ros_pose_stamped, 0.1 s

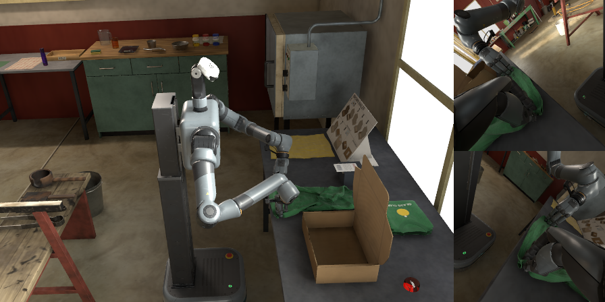R 391 -228 18, 1 2 -100, -4 100 2, 0, tips 14 39 125, 24 51 125, 6 53 126, -13 48 121. L 410 12 18, -1 -2 -100, 22 98 -2, 0, tips 16 -36 125, 24 -51 125, 6 -50 126, -13 -47 121. Base. Camera 169 -1769 1210, 0 88 -48, 100 -2 -4
right_pose: {position: {x: 0.3912, y: -0.2282, z: 0.0180}, orientation: {x: -0.020, y: 1.000, z: 0.010, w: 0.005}}
right_gripper: {position: 0.0000}
right_thumb: {thumb_x: 0.0145, thumb_y: 0.0386, thumb_z: 0.1247}
right_index: {index_x: 0.0239, index_y: 0.0514, index_z: 0.1250}
right_middle: {middle_x: 0.0056, middle_y: 0.0529, middle_z: 0.1256}
right_ring: {ring_x: -0.0126, ring_y: 0.0478, ring_z: 0.1213}
left_pose: {position: {x: 0.4100, y: 0.0118, z: 0.0180}, orientation: {x: -0.109, y: -0.994, z: 0.009, w: 0.002}}
left_gripper: {position: 0.0000}
left_thumb: {thumb_x: 0.0156, thumb_y: -0.0357, thumb_z: 0.1247}
left_index: {index_x: 0.0238, index_y: -0.0510, index_z: 0.1251}
left_middle: {middle_x: 0.0056, middle_y: -0.0500, middle_z: 0.1255}
left_ring: {ring_x: -0.0126, ring_y: -0.0473, ring_z: 0.1208}
base: {forward: 0.0000, left: 0.0000, turn_left: 0.000}

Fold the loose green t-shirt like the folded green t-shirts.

right_pose: {position: {x: 0.3921, y: -0.2281, z: 0.0189}, orientation: {x: -0.020, y: 1.000, z: 0.005, w: 0.003}}
right_gripper: {position: 0.0004}
right_thumb: {thumb_x: 0.0220, thumb_y: 0.0774, thumb_z: 0.1052}
right_index: {index_x: 0.0219, index_y: 0.0319, index_z: 0.1143}
right_middle: {middle_x: 0.0056, middle_y: 0.0397, middle_z: 0.1185}
right_ring: {ring_x: -0.0122, ring_y: 0.0478, ring_z: 0.1213}
left_pose: {position: {x: 0.4109, y: 0.0122, z: 0.0169}, orientation: {x: -0.109, y: -0.994, z: 0.007, w: 0.005}}
left_thumb: {thumb_x: 0.0220, thumb_y: -0.0745, thumb_z: 0.1059}
left_index: {index_x: 0.0218, index_y: -0.0304, index_z: 0.1152}
left_middle: {middle_x: 0.0056, middle_y: -0.0376, middle_z: 0.1191}
left_ring: {ring_x: -0.0121, ring_y: -0.0474, ring_z: 0.1204}
base: {forward: -0.0002, left: 0.0000, turn_left: 0.000}
